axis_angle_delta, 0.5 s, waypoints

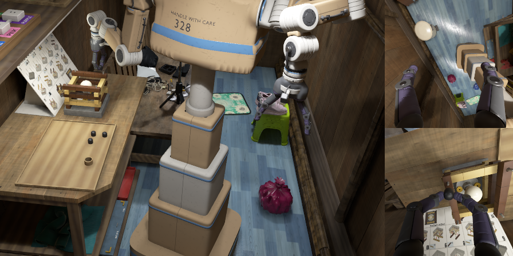R -73 -553 194, 0 0 -100, 100 8 0, 14, tips 0 -16 145, 0 15 145. L 400 393 467, 0 0 -100, 0 -100 0, 126, tips 0 75 146, 0 -74 147. Base. Camera 1413 493 1113, -77 -28 -57, -39 92 7

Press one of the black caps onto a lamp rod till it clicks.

right position: -0.3 0.1 0.0; rotation: -0.40 0.90 -0.17 0.2; gripper: 0.0; thumb: 0.0 2.3 -1.1; index: 0.0 -3.3 -1.9
left position: 0.0 0.0 0.0
base: 0.0 0.0 0.0
